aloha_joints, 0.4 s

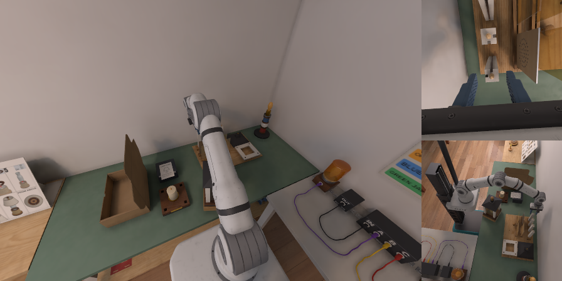R joints 6 54 61 -9 64 88, 757 -104 189, 1 -15 -99, -100 0 0, 46. Torso joints 481. Base. Camera 1 117 799, 68 -29 -67, -39 -92 0
[0.102, 0.951, 1.057, -0.162, 1.118, 1.534, 0.42, 0.481, 0.000, 0.000, 0.000]

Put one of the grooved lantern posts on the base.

[0.111, 1.000, 1.075, -0.168, 1.049, 1.537, 0.42, 0.481, 0.000, 0.000, 0.000]
